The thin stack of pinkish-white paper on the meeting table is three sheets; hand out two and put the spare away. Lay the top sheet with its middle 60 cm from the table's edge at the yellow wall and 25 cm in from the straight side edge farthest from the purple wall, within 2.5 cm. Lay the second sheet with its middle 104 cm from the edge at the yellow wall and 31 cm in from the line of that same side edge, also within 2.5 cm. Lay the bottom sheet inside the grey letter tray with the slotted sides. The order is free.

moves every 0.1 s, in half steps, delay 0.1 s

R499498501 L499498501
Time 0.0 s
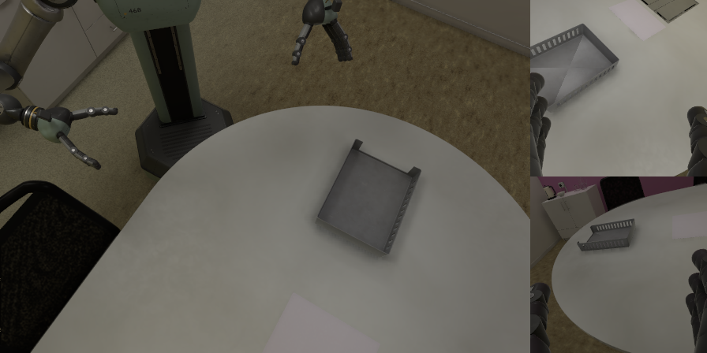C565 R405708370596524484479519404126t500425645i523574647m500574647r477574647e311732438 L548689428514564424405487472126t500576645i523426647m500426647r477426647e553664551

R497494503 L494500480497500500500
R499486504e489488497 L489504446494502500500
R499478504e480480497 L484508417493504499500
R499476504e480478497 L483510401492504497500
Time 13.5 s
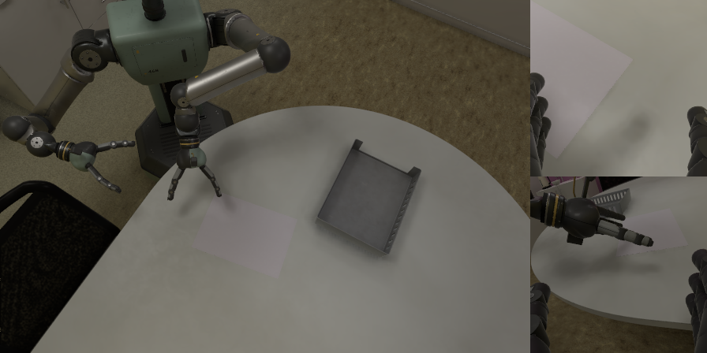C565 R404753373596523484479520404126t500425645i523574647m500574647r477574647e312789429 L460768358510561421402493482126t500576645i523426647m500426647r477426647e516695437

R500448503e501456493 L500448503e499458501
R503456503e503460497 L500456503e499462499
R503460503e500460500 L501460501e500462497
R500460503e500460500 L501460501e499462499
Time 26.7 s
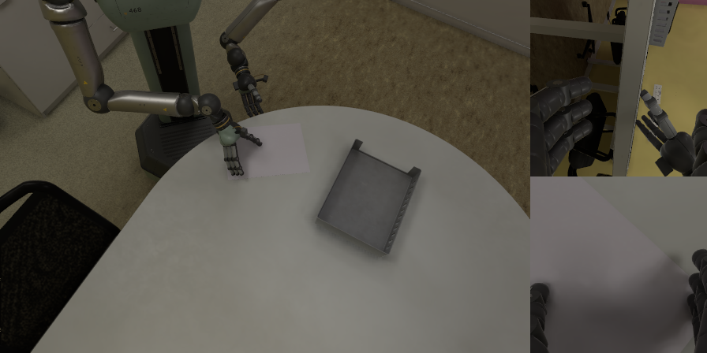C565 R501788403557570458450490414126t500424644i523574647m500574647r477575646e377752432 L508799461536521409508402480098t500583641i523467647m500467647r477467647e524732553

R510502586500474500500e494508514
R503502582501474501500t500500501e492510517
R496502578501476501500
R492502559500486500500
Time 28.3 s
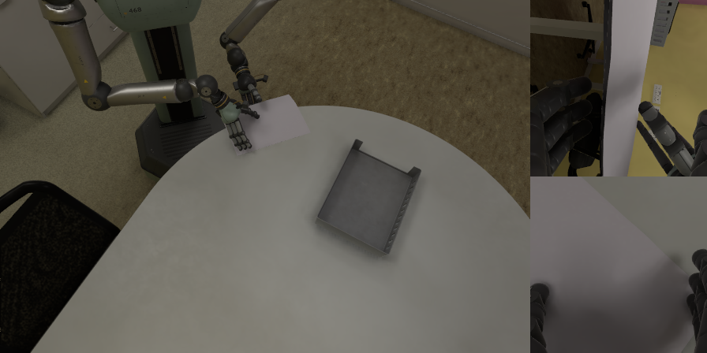C565 R503788429565571472470490405126t500424644i523574647m500574647r477574646e374754436 L508799461536521409508402480099t500584641i523467647m500467647r477467647e524732553

Rt500501501
hold
hold
hold
R497484500
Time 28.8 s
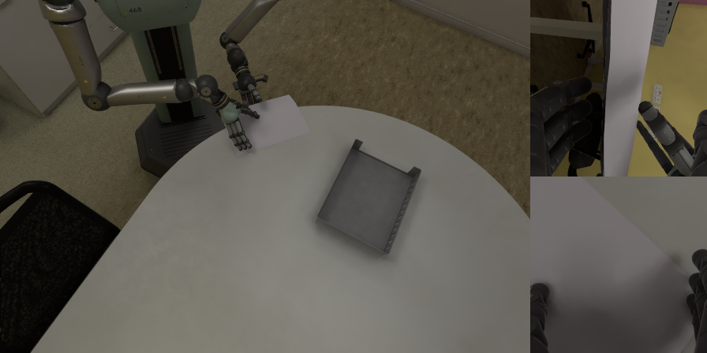C565 R503788429565571472470490405126t500424645i523574647m500574647r477574646e374754436 L508799461536521409508402480099t500584641i523467647m500467647r477467647e524732553

R499466499500498500500
R510460490497490500500r500500501
R518468482496482501500t500499500r500502500
R527480473496476501500
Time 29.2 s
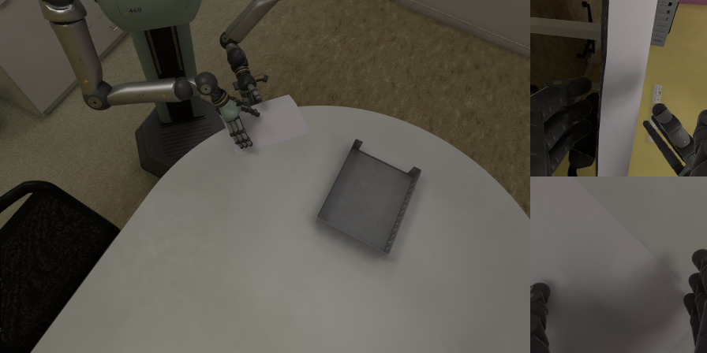C565 R504782427566571475475488404126t500425645i523574647m500574647r477572647e377755439 L508799461536521409508402480099t500584641i523467647m500467647r477467647e524732553

R531488469496470501500e537498508
R531492469497468500500
R531492472497470500500
R531494475496470501500
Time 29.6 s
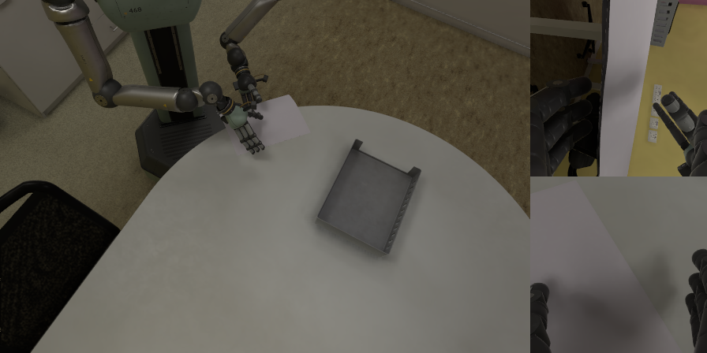C565 R510779421569571486494486401126t500424645i523574647m500574647r477573647e383754440 L508799461536521409508402480099t500584641i523467647m500467647r477467647e524732553

R530492476494472500500
R517494486497482500500t500501500
hold
hold
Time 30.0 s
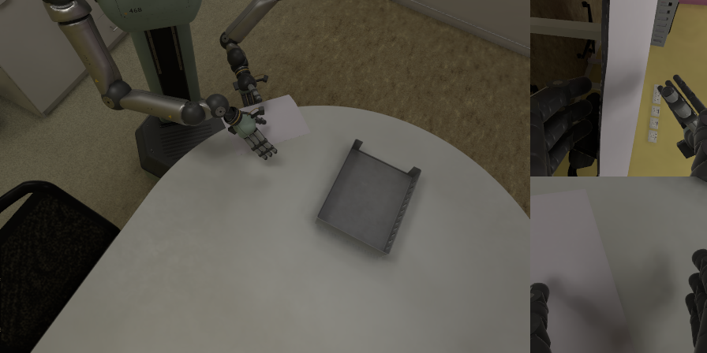C565 R516778417571571497513483402126t500424645i523574647m500574647r477573647e391750435 L508799461536521409508402480099t500584641i523467647m500467647r477467647e524732553

hold
Rt500499500
Rt500495498i500505498m500505498r500505498
Rt500486491i500515492m500515492r500515492
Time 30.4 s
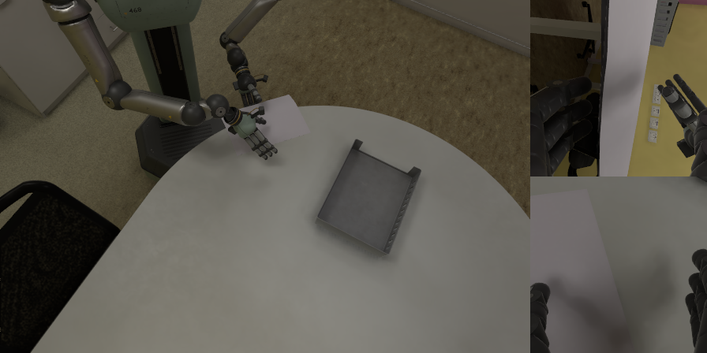C565 R516778417571571497514483402126t500424645i523574647m500574647r477574647e392750435 L508799461536521409508402480099t500584641i523467647m500467647r477467647e524732553

Rt500478485i500522487m500522487r500523486
Rt500477482i500524484m500524484r500523484
Rr500517488
hold
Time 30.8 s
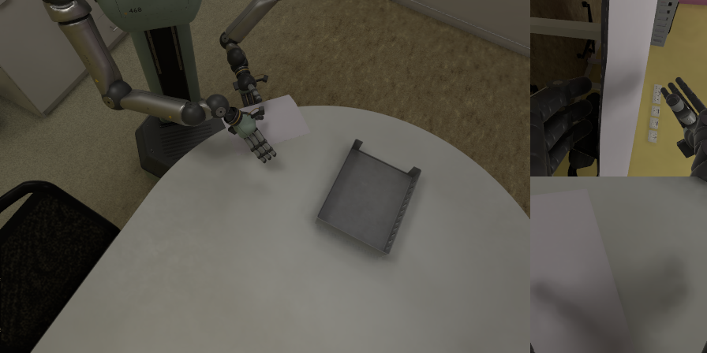C565 R516778417571571497513483402126t500405632i523597634m500597634r477596634e392750435 L508799461536521409508402480099t500584641i523467647m500467647r477467647e524732553

Rt500495495r500504497
Rr500501499
R499498501 L500494500
R496500513 L501476496e508486508
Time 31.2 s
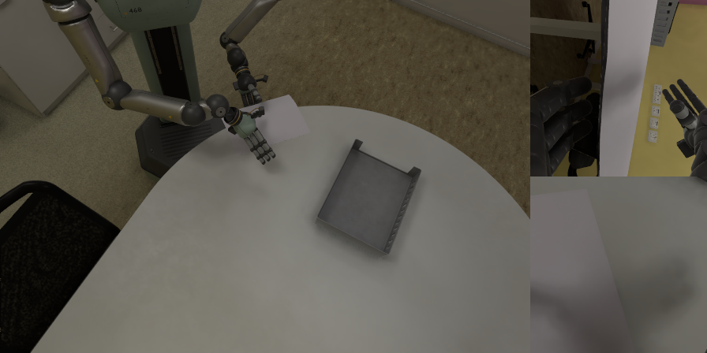C565 R516778417571571497513483402126t500398625i523602629m500602629r477602629e392750435 L508799461536521409508402480099t500584641i523467647m500467647r477467647e524732553

R494500525 L503458492e510476518
R492500531 L501452493e509472523
R492500531 L501454496e506474523
R493502530 L501458496e501474524
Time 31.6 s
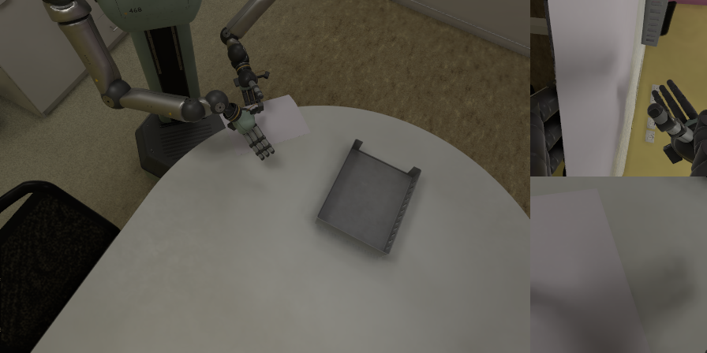C565 R515779422570571497513483402126t500398625i523602629m500602629r477602629e390751437 L509790459536521409508402480099t500584641i523467647m500467647r477467647e526728556

R493502527 L501460499e500476523
R493502524 L500462500e506480514
R494502520 L497468500
R496512513 L497480500
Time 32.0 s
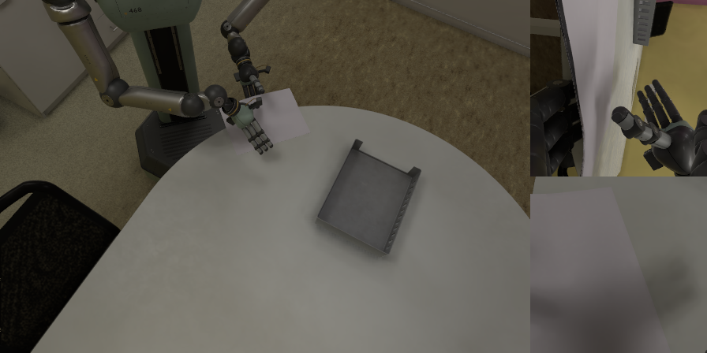C565 R514780428571571497513483402126t500398625i523602629m500602629r477602629e388753440 L509781458536521409508402480099t500584641i523467647m500467647r477467647e527722561

R497522503 L499494501
R499522493
R503518486
R506516483
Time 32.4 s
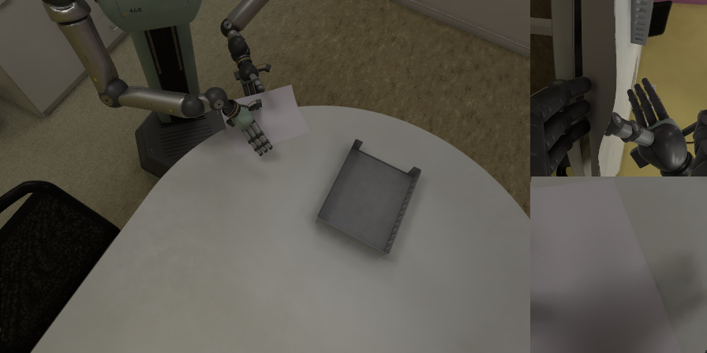C565 R514784427570571497513483402126t500397625i523602629m500602629r477602629e387754440 L509781458536521409508402480100t500584641i523467647m500466647r477466647e528722561

R508512480
R507510479
R506508480
R503504489
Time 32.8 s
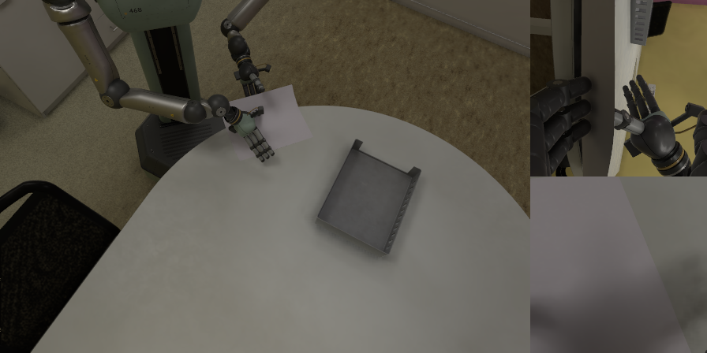C565 R516787422570571497513483402126t500397625i523602629m500602629r477602629e389753438 L509781458536521409508402480100t500584641i523467647m500467647r477467647e527722561

hold
R497498500
hold
R497496497
R491480477500502500500e497494486
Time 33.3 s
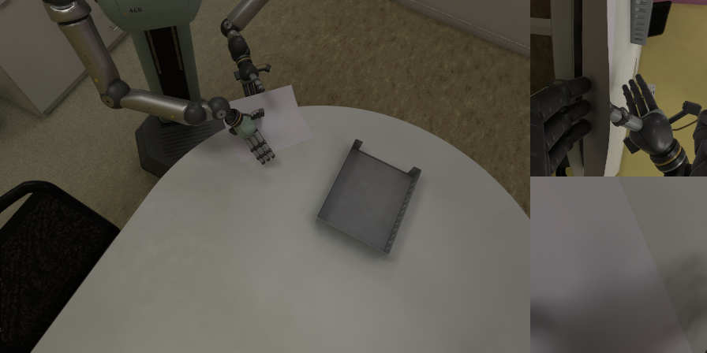C565 R517788421571571497513483402126t500397625i523602629m500602629r477602629e389752437 L509781458536521409508402480100t500584641i523467647m500467647r477467647e527722561

R482464456500508500500e494492480
R469474441500520500500
R459492436500530500500
R455502435500534500500
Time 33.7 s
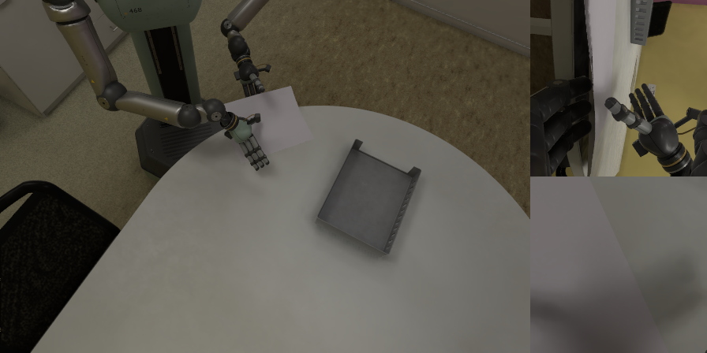C565 R512783411570571490503483401126t500397625i523602629m500602629r477602629e387751435 L509781458536521409508402480100t500584641i523467647m500467647r477467647e527722561

R455502438499534499500
R456504439499534499500
R456504442500536500500e469500489
R458504443499536501500
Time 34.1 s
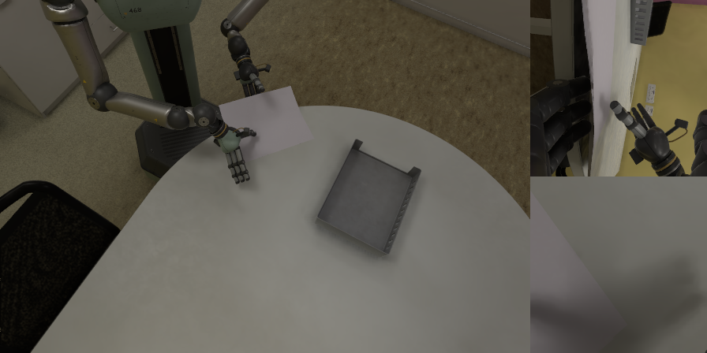C565 R502784396565571472477483404126t500397625i523602629m500602629r477602629e379753435 L509781458536521409508402480100t500584641i523467647m500467647r477467647e527722561

R456502445497534500500
R460502452499532499500
R466506460500528500500
R476510473499520501500
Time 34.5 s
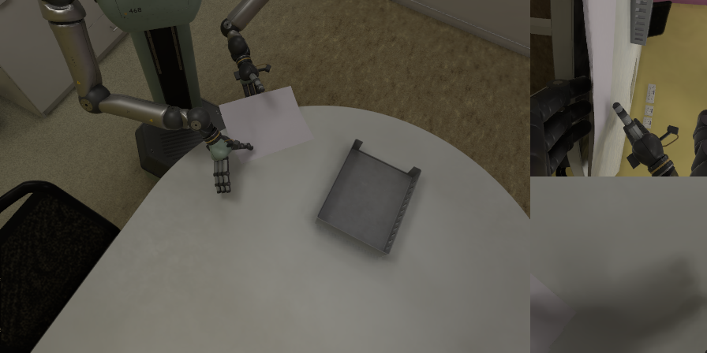C565 R493785384556571457454483413126t500397625i523602629m500602629r477602629e373753432 L509781458536521409508402480100t500584641i523467647m500467647r477467647e527722561

R486514486499510501500
R493516493500504500500
R499516499
R499510501
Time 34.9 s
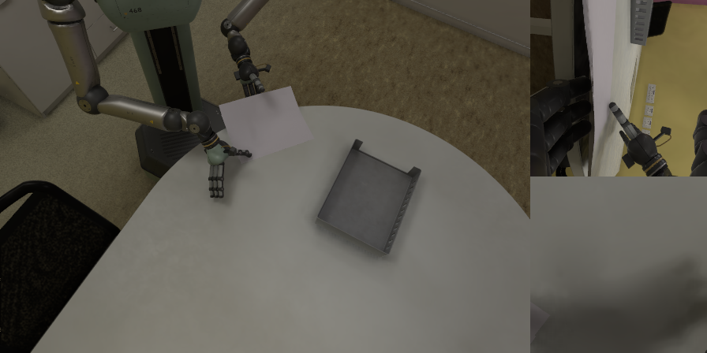C565 R491789381552571453448483416126t500397625i523602629m500602629r477602629e372752431 L509781458536521409508402480100t500584641i523467647m500467647r477467647e528722561

hold
hold
R490502487497500500500
R482500467e489494489
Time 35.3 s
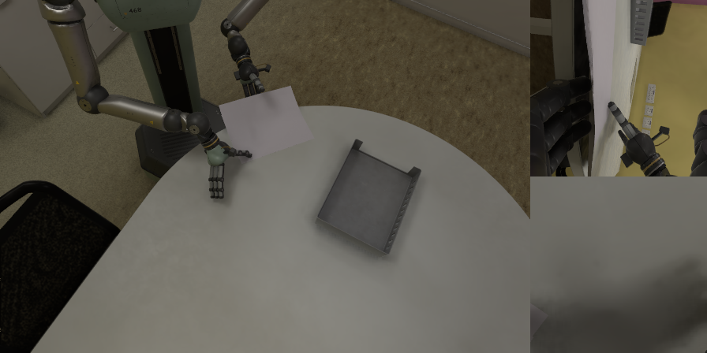C565 R491789381553571453448484416126t500397624i523602629m500602629r477602629e372752432 L509781458536521409508402480100t500584641i523467647m500467647r477467647e528722561

R470500448e486492486
R465500434497500500500t500501501e484492484
R462500428
R460500424496500499500
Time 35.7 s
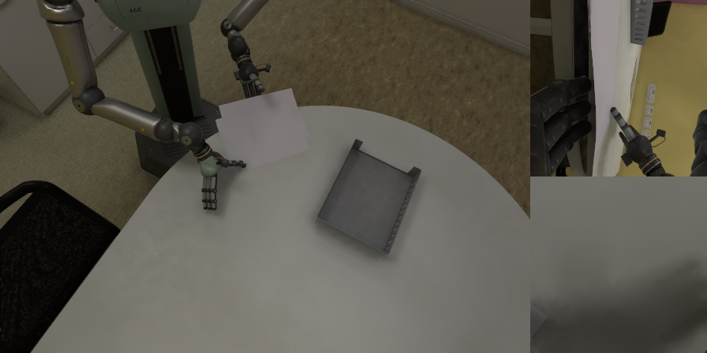C565 R485789369553570452447483417126t500397624i523602629m500602629r477602629e370751430 L509781458536521409508402480100t500584641i523467647m500467647r477467647e527722561

R460500424
R460500424t500502501
R459500422496500499500e489482472
R459500425e486480469
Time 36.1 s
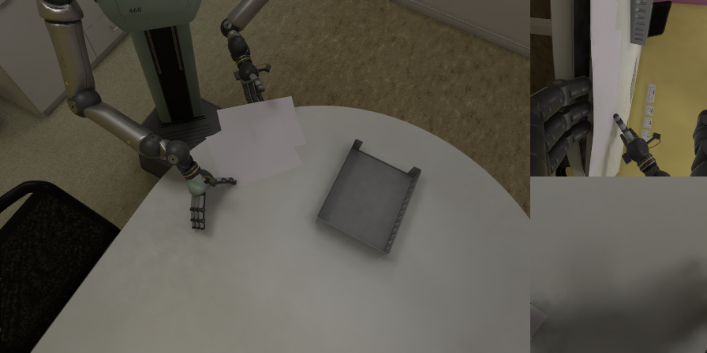C565 R477789352554569452447483417126t500397624i523602629m500602629r477602629e368749426 L509781458536521409508402480100t500584641i523467647m500467647r477467647e527722561

R459500425t500501501
R459500422497500500500
R460500424496500499500
R460498424494500500500
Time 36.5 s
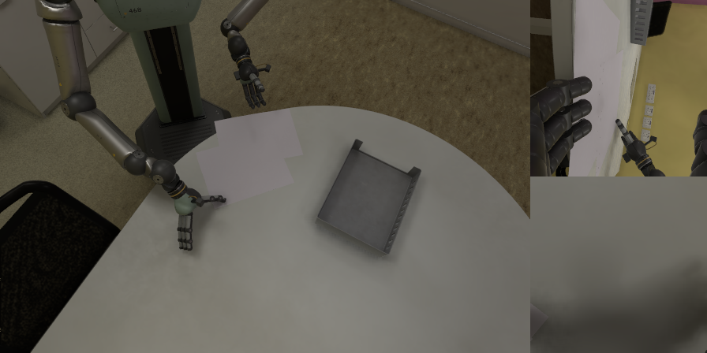C565 R468789335555568451447483417126t500397625i523602629m500602629r477602629e366745420 L509781458536521409508402480100t500584641i523467647m500467647r477467647e527722561

R462498425494500500500
R462500425
R460500424496500499500
R459500425
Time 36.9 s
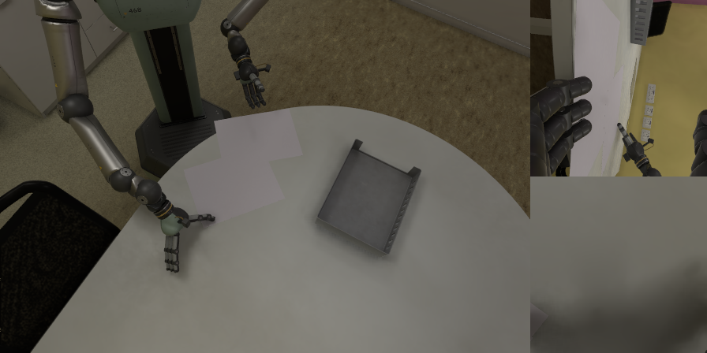C565 R460789318556566450447483417126t500397624i523602629m500602629r477602629e367740413 L509781458536521409508402480100t500584641i523467647m500467647r477467647e527722561

R462498431
R467498436497502500500
R476498451496502499500
R482498467
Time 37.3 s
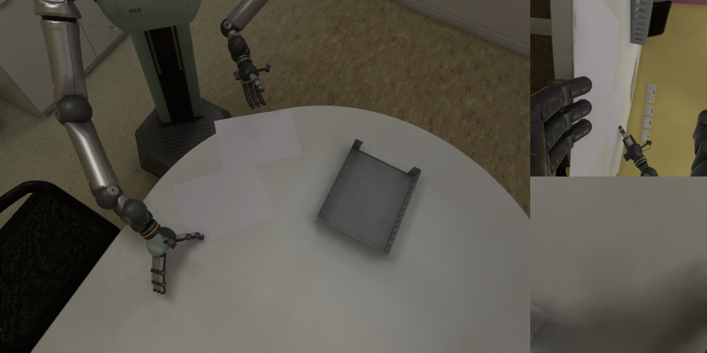C565 R453789304557565450446483417126t500397625i523602629m500602629r477602629e371732405 L509781458536521409508402480100t500584641i523467647m500467647r477467647e527722561

R490498484 L499498501
R497496497
R500478503e489496497
R500460506499502501500e477500500
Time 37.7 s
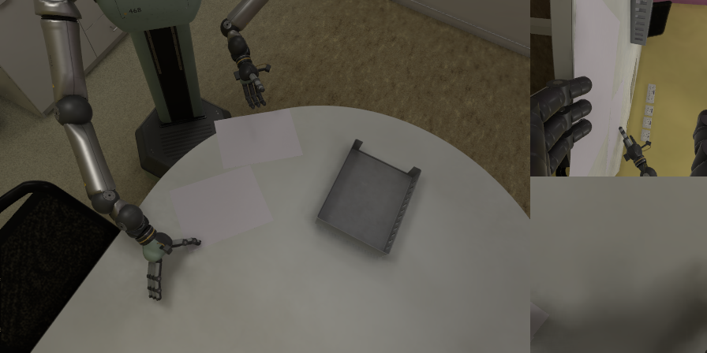C565 R451788301557565449446482418126t500398625i523602629m500602629r477602629e372729402 L509781458536521409508402480100t500584641i523467647m500467647r477467647e527722561

R500462525499512501500t500500501
R501478552500524500500t500499500
R501488566500530500500
R504496575501534501500t500500499
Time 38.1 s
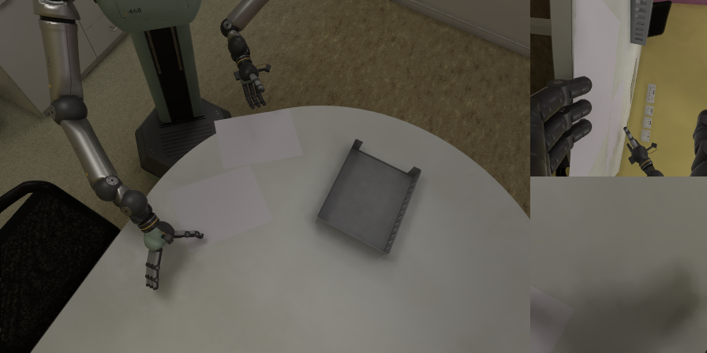C565 R451782308549565442436481425126t500397625i523602629m500602629r477603629e365734407 L509781458536521409508402480100t500584641i523467647m500467647r477467647e527722561

R504500578501536501500
R507500578501536499500e489530540
R509502579500534500500e492518525
R507502581501534501500e499510513
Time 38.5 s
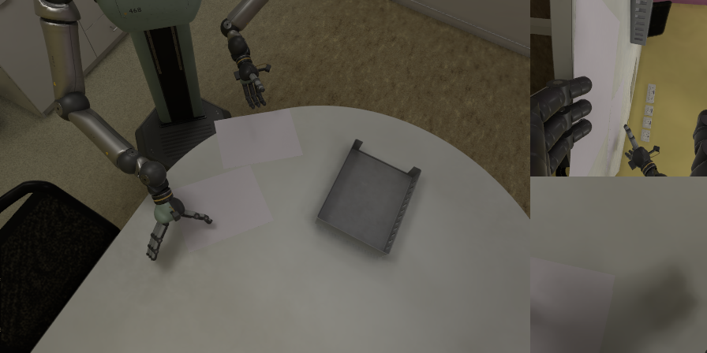C565 R452782324532566432419482444126t500398625i523602629m500602629r477603629e361744419 L509781458536521409508402480100t500584641i523467647m500467647r477467647e527722561

R511500582501536501500e507498496
R513498581501536501500e516484476
R514500582501536501500e528470460
R516500581501536501500e542460452
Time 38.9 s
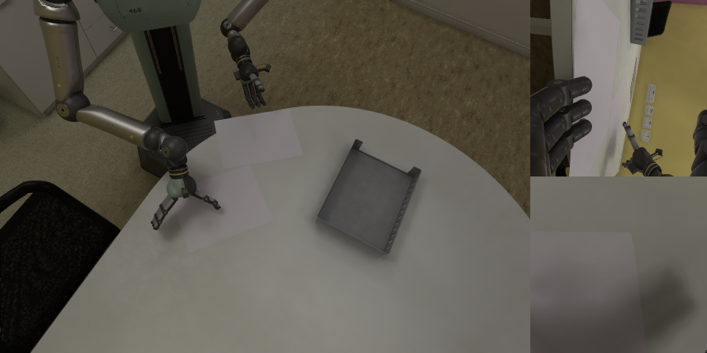C565 R454782342513567427407483468126t500398625i523602629m500602629r477603629e362744418 L509781458536521409508402480100t500584641i523467647m500467647r477467647e527722561

R517498582501536501500
R516498575501534501500
R510496544501520501500
R503496511
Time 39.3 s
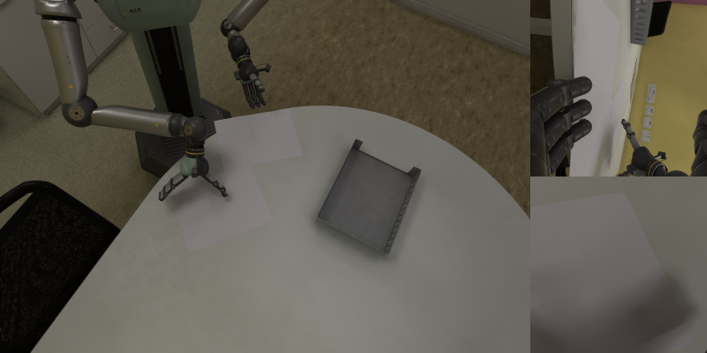C565 R458783360495568427402483491126t500398625i523602629m500602629r477603629e373735408 L509781458536521409508402480100t500584641i523467647m500467647r477467647e527722561

R499496499
hold
hold
hold
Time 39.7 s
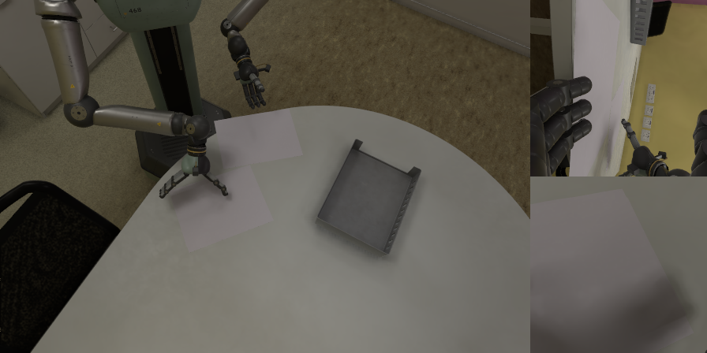C565 R458783360494569428402482492126t500398625i523602629m500602629r477603629e375734408 L509781458536521409508402480100t500584641i523467647m500467647r477467647e527722561

R500496500
R500496500
R500498500
hold
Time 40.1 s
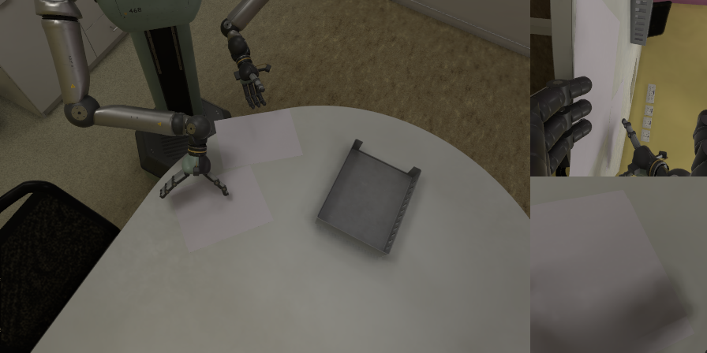C565 R458782360494569427402482492126t500398625i523602629m500602629r477603629e375734407 L509781458536521409508402480100t500584641i523467647m500467647r477467647e527722561

hold
hold
R482490473497504500500
R466484443497506500500
R457480427497508500500
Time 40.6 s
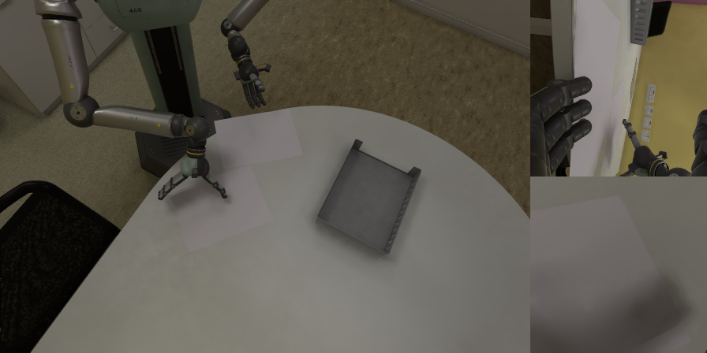C565 R456781356492568427402482494126t500398625i523602629m500602629r477603629e375734407 L509781458536521409508402480100t500584641i523467647m500467647r477467647e527722561

R452480424497508500500
R452476421497508500500
R453478422496508501500
R455476421494508500500
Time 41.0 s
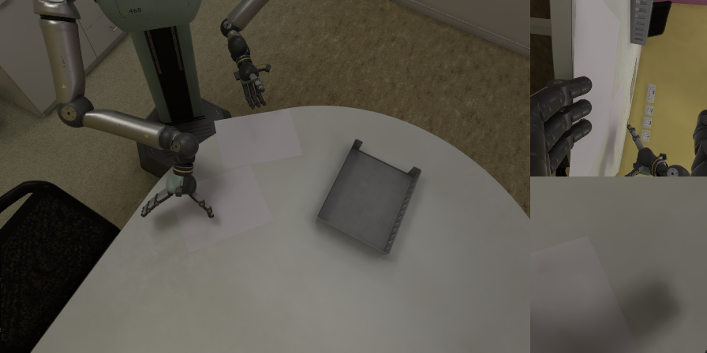C565 R446777338487567427402481500126t500398625i523602629m500602629r477603629e370735408 L509781458536521409508402480100t500584641i523467647m500467647r477467647e527722561

R453478422496506499500
R456480428497506500500
R462482439496506501500
R480488466497504500500
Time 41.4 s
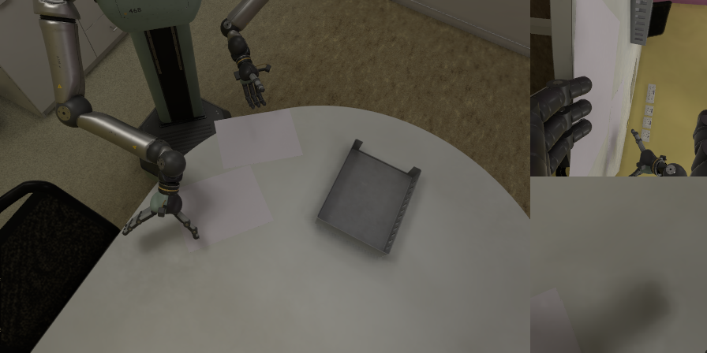C565 R436773321483565426402481506126t500398625i523602629m500602629r477603629e369735408 L509781458536521409508402480100t500584641i523467647m500467647r477467647e528722561

R493494490
hold
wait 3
R497500503
hold
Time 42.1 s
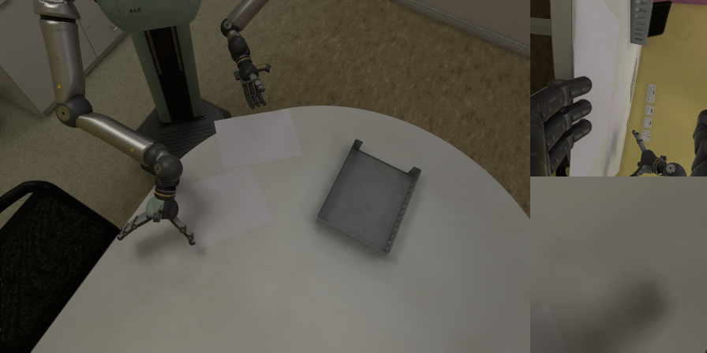C565 R435772319482564426402481507126t500398625i523602629m500602629r477603629e369734407 L509781458536521409508402480100t500584641i523467647m500467647r477467647e527722561

hold
hold
R499504501 L499504501
R499518501e497516497 L499516501e500518500
R499532501e497534497 L499532501e501536499
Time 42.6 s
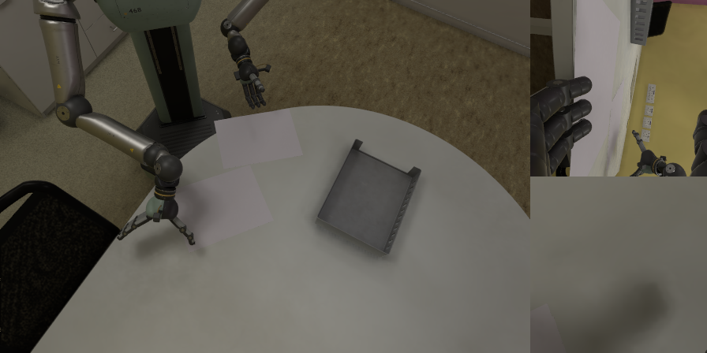C565 R434772319482564425402481507126t500398625i523602629m500602629r477603629e369735408 L509781458536521409508402480100t500584641i523467647m500467647r477467647e527722561

R497542500e499544499 L497542500e501544499
R499540501e501542501 L497542500e500542500
R497534503e500540500 L499536501e500538500
R499520501e501526499 L499520501e503526500
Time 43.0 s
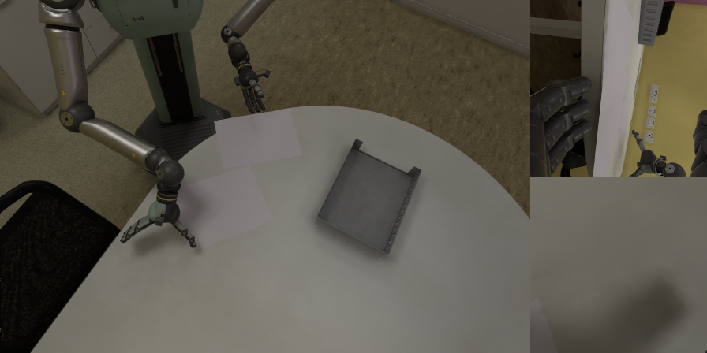C565 R434781319482564426402481507126t500398625i523602629m500602629r477603629e369743407 L509790458536521409508402480100t500584641i523467647m500467647r477467647e527731561

hold
R499498501
hold
hold
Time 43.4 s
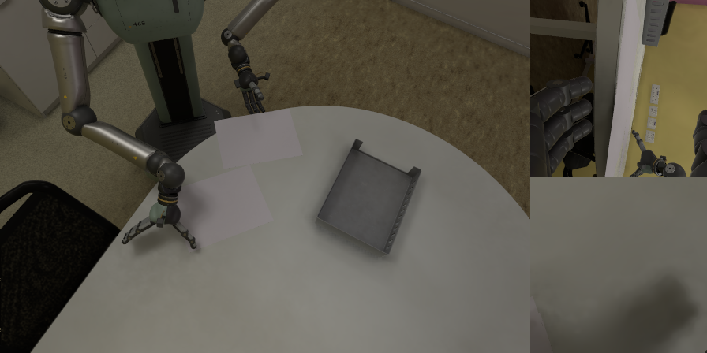C565 R434784319482564425402481507126t500398625i523602629m500602629r477603629e368746407 L509792458536521409508402480100t500584641i523467647m500467647r477467647e528734561

hold
R497506500
R497514497
R497516497
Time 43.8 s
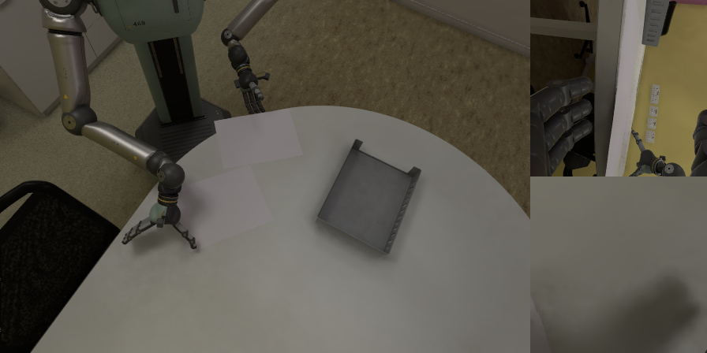C565 R434785319482564426402481507126t500398625i523602629m500602629r477603629e368746407 L509793458536521409508402480100t500584641i523467647m500467647r477467647e528734561

R497512500
R499510501
R499510501
hold
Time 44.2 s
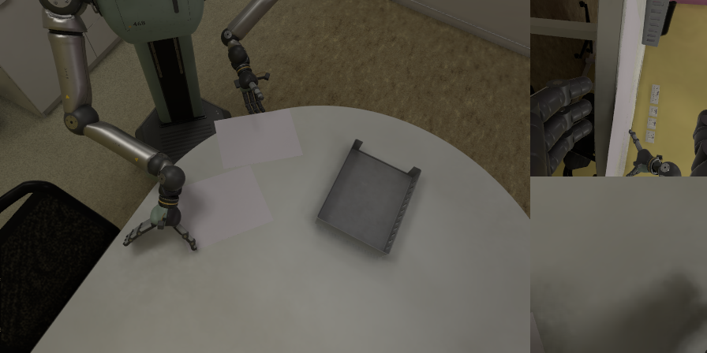C565 R434788318482564426402481507126t500398625i523602629m500602629r477603629e369747408 L509792458536521409508402480100t500584641i523467647m500467647r477467647e528734561

hold
hold
R497504500t500499500
R496504499
R489504486499500501500
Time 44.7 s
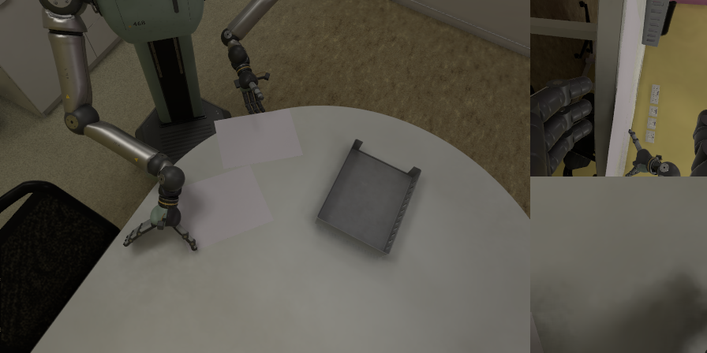C565 R434789318483564425402482507126t500397625i523602629m500602629r477603629e369748409 L509792458536521409508402480100t500584641i523467647m500467647r477467647e528734561

R479504470497500503500
R470502453496500504500
R463502443494500506500
R459502439493500504500t500502501
